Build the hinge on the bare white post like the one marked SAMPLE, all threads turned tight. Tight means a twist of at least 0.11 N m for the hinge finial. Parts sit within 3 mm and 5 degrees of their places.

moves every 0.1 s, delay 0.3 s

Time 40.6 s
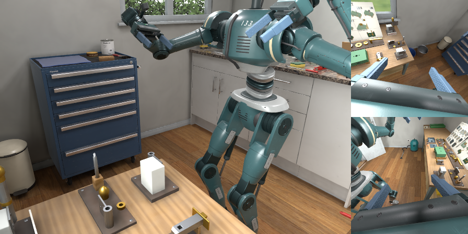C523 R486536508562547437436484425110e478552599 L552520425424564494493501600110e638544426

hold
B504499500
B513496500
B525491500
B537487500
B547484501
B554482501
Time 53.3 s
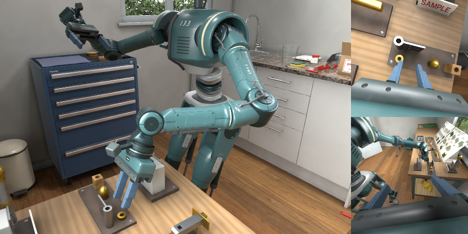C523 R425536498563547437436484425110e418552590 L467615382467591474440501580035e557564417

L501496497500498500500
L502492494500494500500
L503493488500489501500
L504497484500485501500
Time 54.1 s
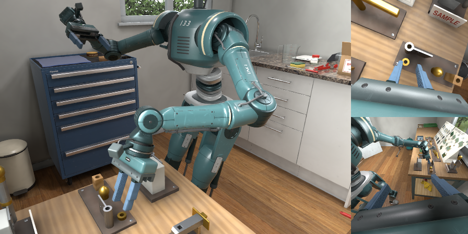C523 R425536498563547437436484425110e418552590 L469613375472591468425500566035e555564417

L500504498500499500500
hold
hold
L500500500
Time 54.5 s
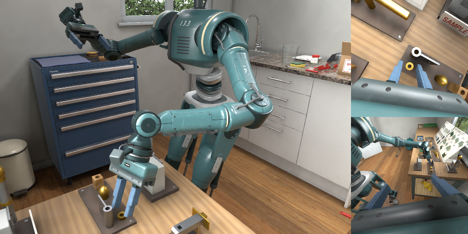C523 R425536498563547437436484425110e418552590 L469615373474591466421501561035e554565418

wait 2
L499503499
L498506499
L497507499
L498506499500501499500
L499504500
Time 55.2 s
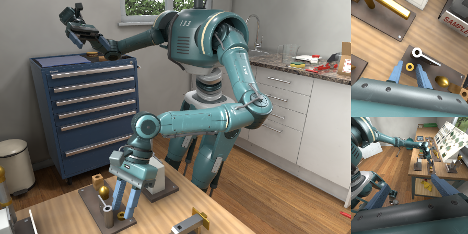C523 R425536498563547437436484425110e418552590 L468616373474591466421501561035e553566418

hold
hold
L500499500500500500475
hold
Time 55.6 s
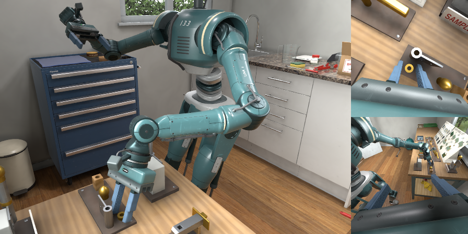C523 R425536498563547437436484425110e418552590 L468618373475591466422501562035e552567418

hold
hold
hold
hold
hold
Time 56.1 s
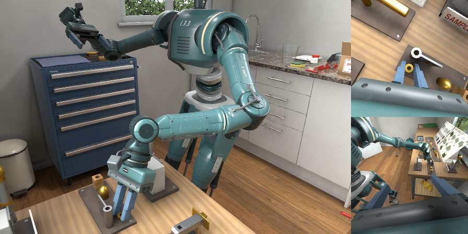C523 R425536498563547437436484425110e418552590 L468618373475591466422501562020e552567418

hold
L500493500
L500484502
L503471509
L506463519501500500500
L510461528501501500500
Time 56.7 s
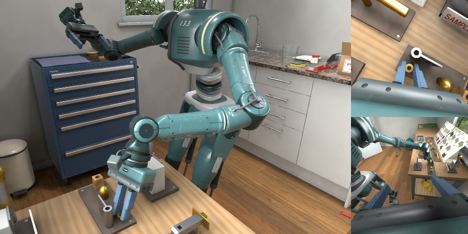C523 R425536498563547437436484425110e418552589 L468616373475591466422501562019e552566418

L512463534
L513465537
L513465538501501499500e513487497
L513466540501502499500
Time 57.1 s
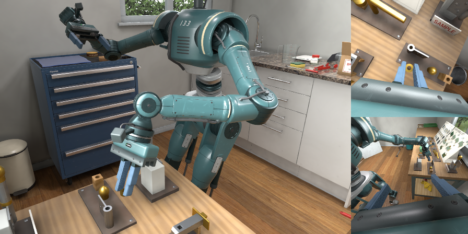C523 R425536498563547437436484425110e418552590 L470602380474591466422501562019e557561416

L514468540
L514469541501501500500
L514473539501501500500
L511485530
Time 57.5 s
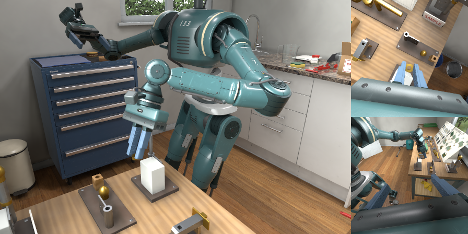C523 R425536498563547437436485425110e418552589 L476587396474591467423501564019e563554414

L507498520
L503504510500501499500
L501505503
hold
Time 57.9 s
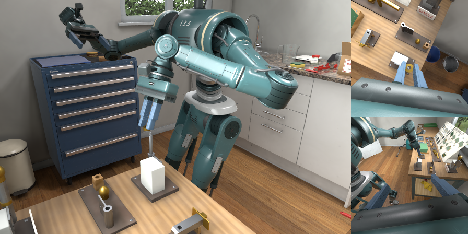C523 R425536498563547437436484425110e418552589 L481576411473591467424501565019e566550413

hold
L500501499
hold
L500500500
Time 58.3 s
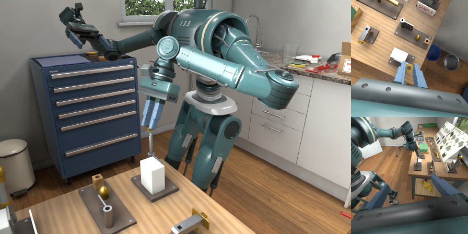C523 R425536498563547437436484425110e418552589 L482578414474591467424501565019e566550414

hold
L500501500
L500504499500500501500
L501508498
L502514498
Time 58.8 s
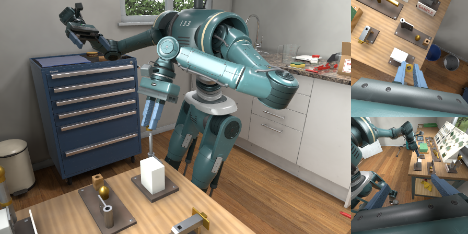C523 R425536498563547437436484425110e418552589 L482578414474591467424501565019e566550414

L501519499
L500522500
L500524501
L500524500
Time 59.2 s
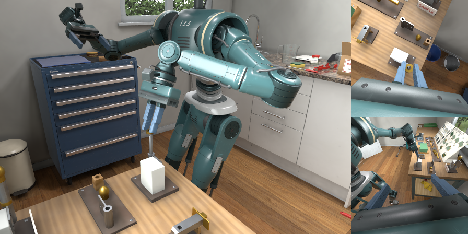C523 R425536498563547437436484425110e418552589 L482581413473591467424501565019e569549414

L500523500
L500518500
L500511500
L500505500
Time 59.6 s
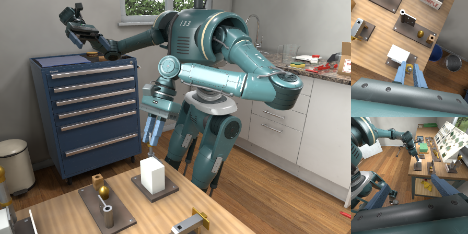C523 R425536498563547437436484425110e418552589 L482593413473591467424501565019e571552416

hold
L500501500
hold
hold
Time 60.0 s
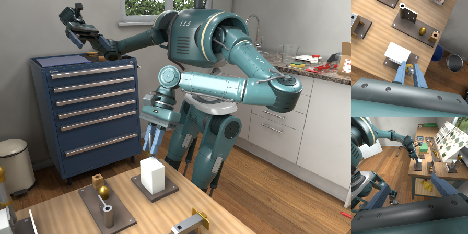C523 R425536498563547437436484425110e418552589 L482597413473590467424501565019e571553416

L500500500501500500512
hold
hold
hold
hold
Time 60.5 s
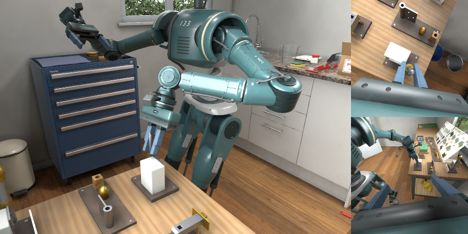C523 R425536498563547437436484425110e418552589 L482597413473591468424500565029e571553416

hold
L500493500
L500483500500500500506
L500469500
L498461498
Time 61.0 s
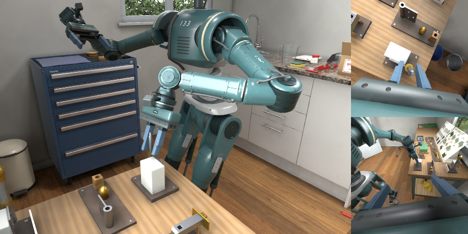C523 R425536498563547437436484425110e418552589 L482596413473591468424500565031e571553416

L492470486500502500500
L485488471500505500540
L481505462500506501540
L479515458499507501538
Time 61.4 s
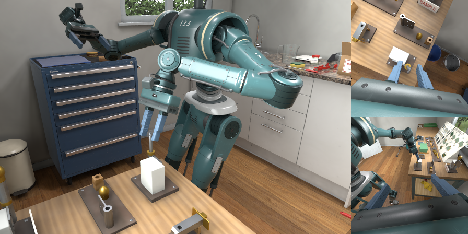C523 R426536498563547437436484425110e418552589 L481583411472591468425500566037e568549414

L479521458499507501500
L479525458499507501500
L480527460499506500500
L481529461499506500500
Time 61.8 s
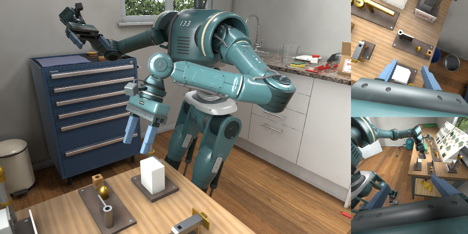C523 R426536498563547437436484425110e418552589 L474586396469591471431500573069e565552414

L481531465499505501500
L483533470499504501500
L487529480
L491522490
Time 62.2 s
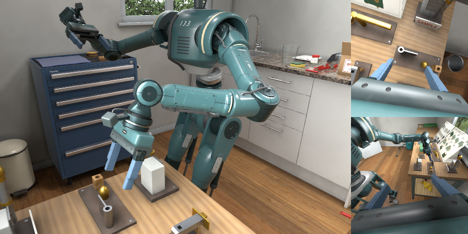C523 R425536498562547437436484425110e418552589 L464600377466591474439500579084e553561415

L495514496499500500500
L498507498
L499503499
hold
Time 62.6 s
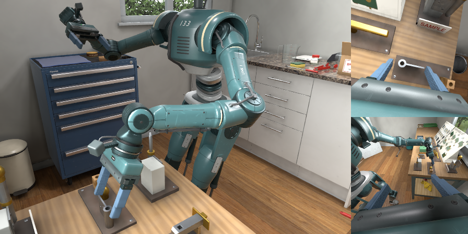C523 R425536498563547437436484425110e418552589 L460609372466590475441500581084e548564416

hold
hold
L498504500
L496507500500501500500
L495509500499501499500
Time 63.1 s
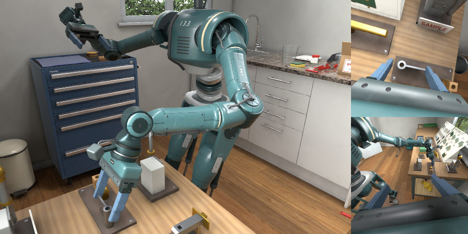C523 R425536498563547437436484425110e418552589 L459611371465590474441500581084e547565417

L496508500
L497505500
L499502500
hold
